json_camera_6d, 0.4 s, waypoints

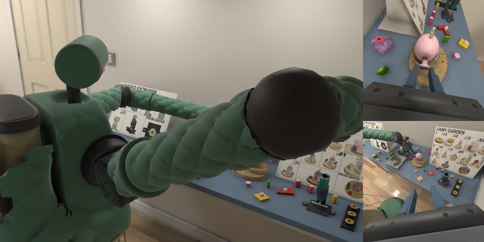R 426 48 1020, -10 39 92, 99 -3 12, 35. L 287 157 1606, 55 82 -14, -60 28 -75, 26. Base. Camera 795, 2 -93 -36
{"right": {"position": [0.426, 0.048, 1.020], "rotation": [-0.069, -0.922, 0.381, 0.993, -0.026, 0.117], "gripper": 0.035}, "left": {"position": [0.287, 0.157, 1.606], "rotation": [0.574, -0.502, -0.647, -0.603, 0.276, -0.748], "gripper": 0.026}, "base": [0.000, 0.000, 0.000]}

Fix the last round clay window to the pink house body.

{"right": {"position": [0.426, 0.049, 1.020], "rotation": [-0.068, -0.922, 0.381, 0.993, -0.025, 0.116], "gripper": 0.035}, "left": {"position": [0.289, 0.161, 1.605], "rotation": [0.579, -0.502, -0.643, -0.597, 0.276, -0.753], "gripper": 0.024}, "base": [0.000, 0.000, 0.000]}
